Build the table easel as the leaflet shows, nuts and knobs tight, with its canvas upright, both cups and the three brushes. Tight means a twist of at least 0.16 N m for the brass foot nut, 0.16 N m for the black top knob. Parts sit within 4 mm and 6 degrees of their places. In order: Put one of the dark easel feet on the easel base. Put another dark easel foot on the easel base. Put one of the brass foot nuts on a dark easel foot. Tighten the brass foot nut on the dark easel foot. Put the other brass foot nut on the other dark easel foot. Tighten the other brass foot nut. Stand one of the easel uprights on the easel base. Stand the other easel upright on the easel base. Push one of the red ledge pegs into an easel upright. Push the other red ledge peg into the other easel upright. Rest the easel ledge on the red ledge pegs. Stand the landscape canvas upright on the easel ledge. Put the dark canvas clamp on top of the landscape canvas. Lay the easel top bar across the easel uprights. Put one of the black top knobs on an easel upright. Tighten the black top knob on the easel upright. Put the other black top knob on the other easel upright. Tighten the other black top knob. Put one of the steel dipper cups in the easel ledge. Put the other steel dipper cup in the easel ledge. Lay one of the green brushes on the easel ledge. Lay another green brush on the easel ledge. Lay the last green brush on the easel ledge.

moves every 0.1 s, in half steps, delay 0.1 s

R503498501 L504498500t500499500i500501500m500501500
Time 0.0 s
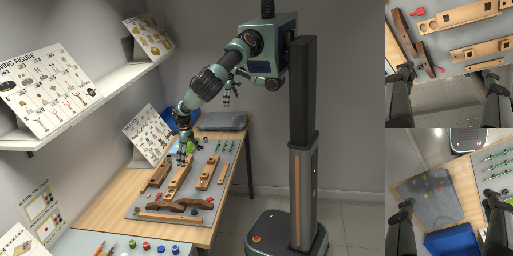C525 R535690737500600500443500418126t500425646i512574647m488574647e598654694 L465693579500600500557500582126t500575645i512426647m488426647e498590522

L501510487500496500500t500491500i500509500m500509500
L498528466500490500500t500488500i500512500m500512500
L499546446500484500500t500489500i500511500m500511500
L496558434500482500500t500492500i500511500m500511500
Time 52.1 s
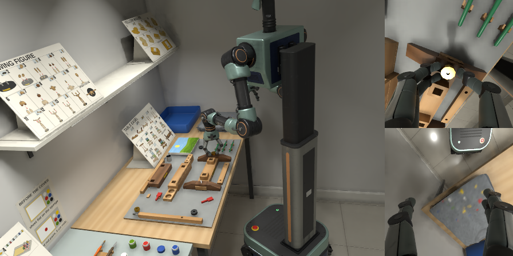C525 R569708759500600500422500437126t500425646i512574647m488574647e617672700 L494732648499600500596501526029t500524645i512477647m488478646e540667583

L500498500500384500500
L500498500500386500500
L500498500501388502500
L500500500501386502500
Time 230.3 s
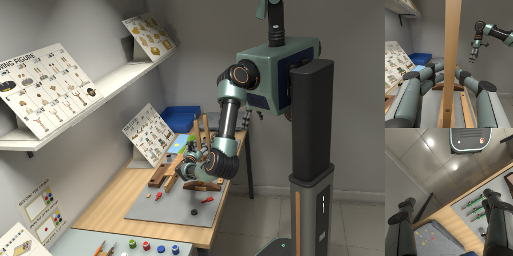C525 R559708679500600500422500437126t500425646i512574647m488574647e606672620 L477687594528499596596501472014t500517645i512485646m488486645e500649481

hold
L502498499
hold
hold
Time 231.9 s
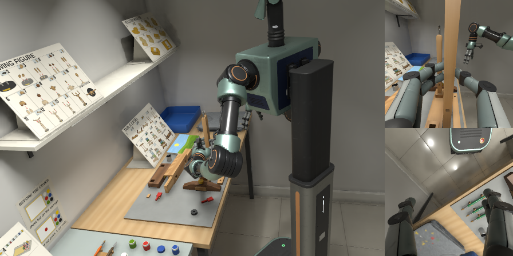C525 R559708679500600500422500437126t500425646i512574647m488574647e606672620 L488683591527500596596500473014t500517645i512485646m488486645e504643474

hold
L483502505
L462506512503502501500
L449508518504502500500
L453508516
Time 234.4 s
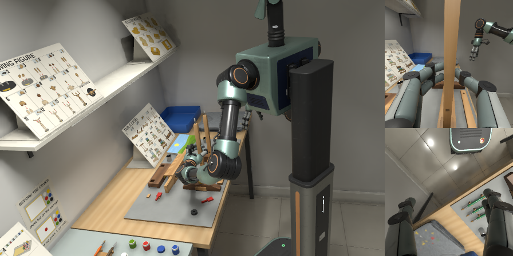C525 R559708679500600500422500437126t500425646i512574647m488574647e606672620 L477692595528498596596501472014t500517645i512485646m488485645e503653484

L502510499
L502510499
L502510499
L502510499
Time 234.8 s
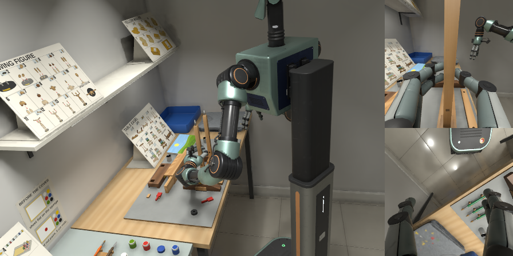C525 R559708679500600500422500437126t500425646i512574647m488574647e606672620 L477694595528498596596501472014t500517645i512485646m488485645e505655486

L502510499
L502510499
L502510499
L502508499
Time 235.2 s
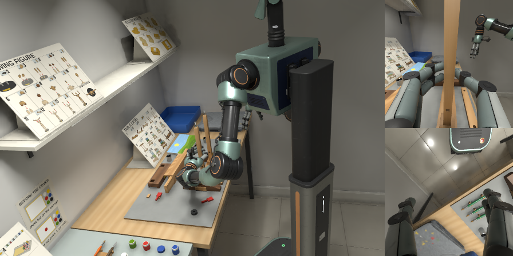C525 R559708679500600500422500437126t500425646i512574647m488574647e606672620 L477697595528497596596501472014t500517645i512485646m488485645e505656488

L502504499
hold
L501498497500500500500
hold
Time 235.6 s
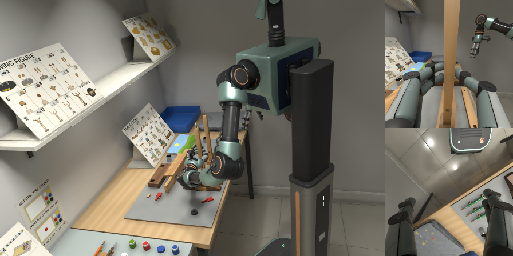C525 R559708679500600500422500437126t500425646i512574647m488574647e606672620 L477697595528497596596501472014t500517645i512485646m488485645e506657489

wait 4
Lt500490497i500507498m500508497
Lt500499500i500501500m500501500
Lt500501500i500499500m500499500
Lt500502500i500497500m500497500
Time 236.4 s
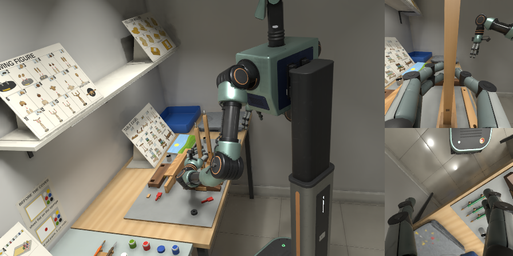C525 R559708679500600500422500437126t500425646i512574647m488574647e606672620 L477697595528497596596501472016t500518646i512484647m488485646e505657488

Lt500503500i500496500m500496500
Lt500507500i500492500m500493500
hold
Lm500495501
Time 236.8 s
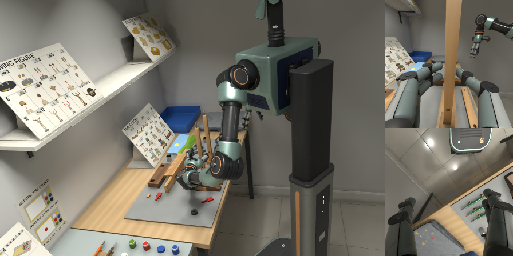C525 R559708679500600500422500437126t500425646i512574647m488574647e606672620 L477697595528497596596501472029t500524646i512477647m488478646e505656488

hold
hold
L500498489m500499500
L493498468
L488500446
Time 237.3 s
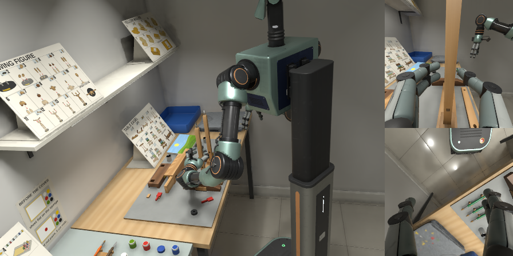C525 R559708679500600500422500437126t500425646i512574647m488574647e606672620 L477697594528497596596501472033t500526646i512475647m488476647e505656488

L483500435
L484500444
L494498472
hold
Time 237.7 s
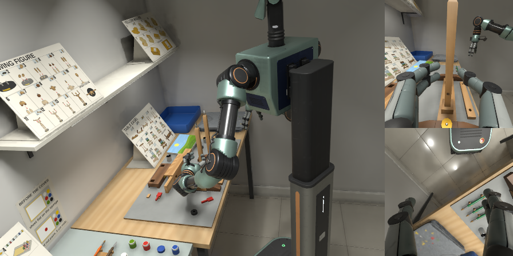C525 R559708679500600500422500437126t500425646i512574647m488574647e606672620 L473698582528497596596501472033t500526646i512475647m488475646e501650482

L503498501
hold
Lt500502501i500498501m500498501
Lt500513503i500487503m500487503
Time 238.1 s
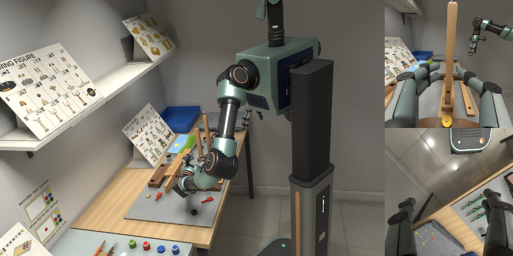C525 R559708679500600500422500437126t500425646i512574647m488574647e606672620 L473698582528497596596501472033t500526646i512475647m488475646e501649482

Lt500526504i500473503m500474503
Lt500539501i500458500m500460501
Lt500538497i500466498m500462498
Lt500524496i500477496m500475496
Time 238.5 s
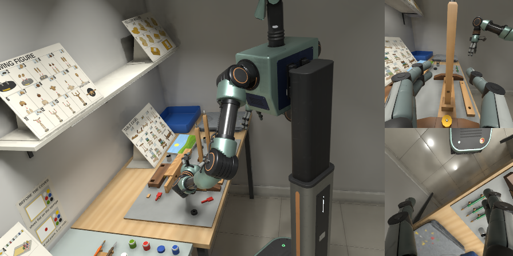C525 R559708679500600500422500437126t500425646i512574647m488574647e606672620 L473698581528497596596501472081t500550650i512451651m488452650e501649482

Lt500512497i500489497m500488497
Lt500505498i500494498
hold
L497500497494500502500t500493500i500507500m500507500
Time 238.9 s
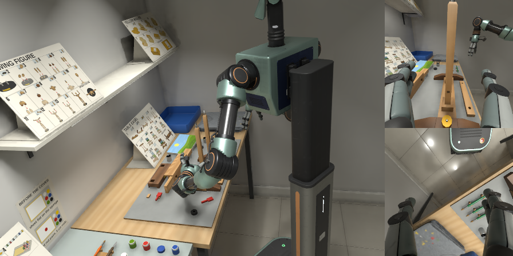C525 R559708679500600500422500437126t500425646i512574647m488574647e606672620 L473698582528497596596501472126t500575646i512427647m488426647e501649482

L483508496483500507500t500488500i500512500m500512500
L470514496473500509500t500488500i500511500
L463518496467498510500t500491499i500510499m500510499
L461520495464498511500t500493499i500511499m500510499
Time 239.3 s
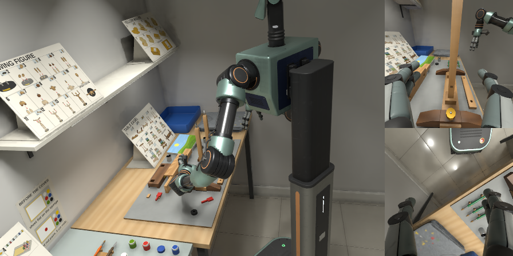C525 R559708679500600500422500437126t500425646i512574647m488574647e606672620 L469700581528508596596501472110t500564646i512438647m488437647e496646480

L461520495465500511500t500495500i500511500m500511500
L460518498464500511500t500494500i500512500m500512500
L462518499465500511500t500493500i500513496m500512498
L463518496465500511500t500492500i500512492m500512494
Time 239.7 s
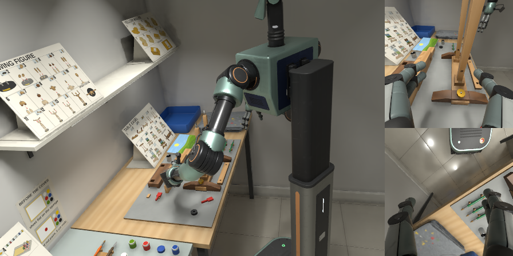C525 R559708679500600500422500437126t500425646i512574647m488574647e606672620 L459706580526538589596502472087t500556646i512452647m488451647e486637478

L462520497464498511500t500492500i500513485m500512488
L462518497464498513500t500492498i500511488m500512486
L462518497466500512500t500491495i500510492m500511490
L460520498465500511500t500491491i500503497m500503495
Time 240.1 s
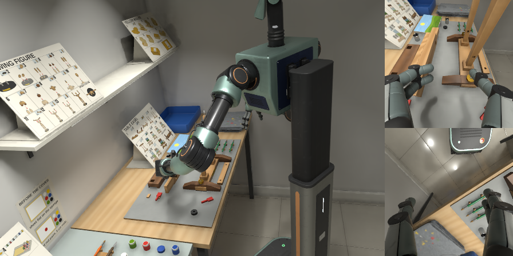C525 R559708679500600500422500437126t500425646i512574647m488574647e606672620 L452710579522558578596502472064t500547645i512467634m488466636e481635480

L460520498465500511500t500490488i500503499m500503498
L460520498464500511500t500489488m500503499
L462520497464498511500t500490492
L462522497464498511500t500496501i500503499m500503499
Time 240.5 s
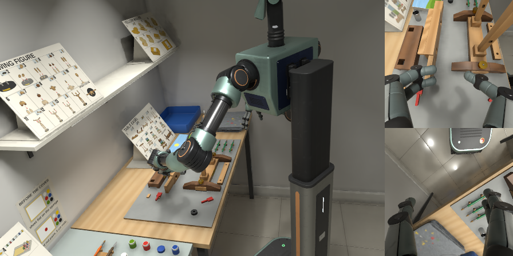C525 R559708679500600500422500437126t500425646i512574647m488574647e606672620 L443715579517577561596502471045t500534633i512472631m488471631e479639486

L462522497464500511500t500506505i500501500m500501500
L461520500464500513500t500501499
L461520500464500513500t500498496
L461520500464500511500t500496496
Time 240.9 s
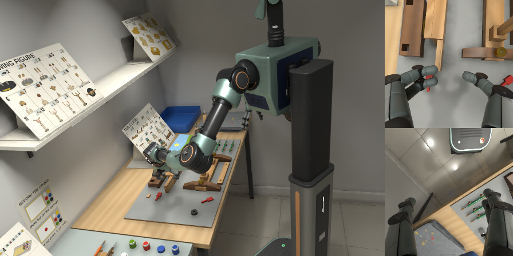C525 R559708679500600500422500437126t500425646i512574647m488574647e606672620 L434721578510592539596502471043t500533633i512473630m488473630e479649497

L462520499464498511500
L462522499464500513500t500498500
L462524499464500513500
L467526499467500510500
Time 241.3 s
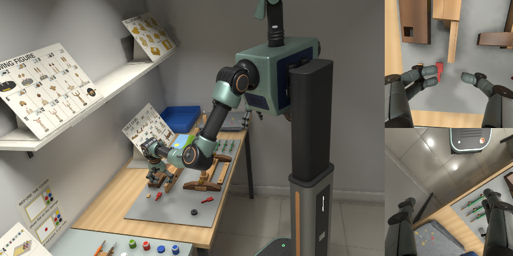C525 R559708679500600500422500437126t500425646i512574647m488574647e607672620 L423727577501599511596502471039t500529630i512473631m488473630e480659518

L473530498473500509500
L484528498482500508500
hold
L499502498
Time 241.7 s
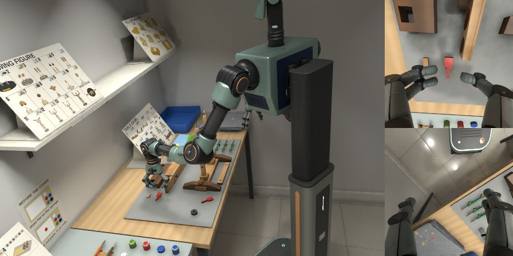C525 R559708679500600500422500437126t500425646i512574647m488574647e607672620 L418733577496600494596502471038t500528630i512473631m488473630e480661528

hold
L502498499500500500500
hold
hold
